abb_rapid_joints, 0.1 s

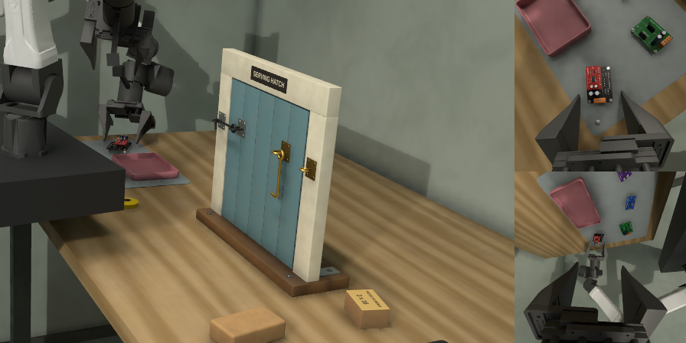R joints 35 -8 127 24 72 -16, 315 -74 219, 30 58 -75, -85 52 6, 75. L joints 9 67 69 61 62 58, 435 127 18, -31 -43 -85, -80 60 -1, 71. Camera -350 -1433 483, 58 76 -29, 81 -58 9
T_ROB_R: MoveAbsJ [34.7,-8.5,126.9,23.9,72.1,-16.4], vmax, fine, tool0;
T_ROB_R: g_MoveTo 75.0;
T_ROB_L: MoveAbsJ [8.9,66.7,68.6,60.8,61.9,57.6], vmax, fine, tool0;
T_ROB_L: g_MoveTo 71.0;

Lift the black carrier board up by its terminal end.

T_ROB_L: MoveAbsJ [8.9,66.8,68.5,60.8,61.9,57.6], vmax, fine, tool0;
T_ROB_L: g_MoveTo 57.6;
